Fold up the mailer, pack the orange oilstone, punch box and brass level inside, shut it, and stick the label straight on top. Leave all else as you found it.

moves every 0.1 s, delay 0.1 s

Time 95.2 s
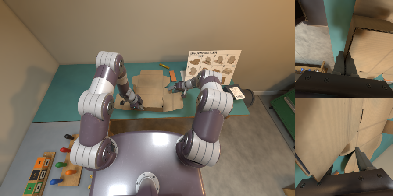C559 R552706392447581526416447494060e570603337 L491699348541591495510500599007e465578337 E498560

hold
R498500499
R490504499500501500500
R481506498500502500500
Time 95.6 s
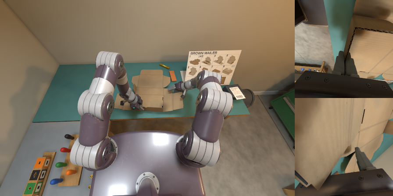C559 R552706392448581527415447494060e570603337 L491698348541591496511500599007e465578338 E498560

R478497500
R480485504
R483476504
R483473501 L501500499
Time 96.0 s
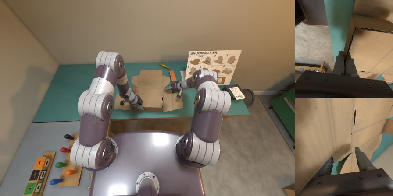C559 R545705392449581528415448496061e565601337 L491699348540591496510501600007e465578337 E498560

R478475500499499501500 L502503499500501500500
R471481501498498501500 L502507498500501503500
R468494502496499498500 L502509498501501504500
R468507503495500496500 L502510498501501505500
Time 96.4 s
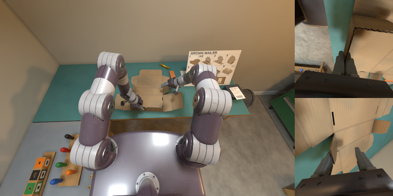C559 R536696394448581526415447496061e559592337 L491700348539592496509500600007e467579338 E498560

R470516502494501493500 L502510498500501505500
R473519503493502491500 L502509498500501504500
R476522502493502489500 L501506498
R480524502494502487500 L500503498500501501500
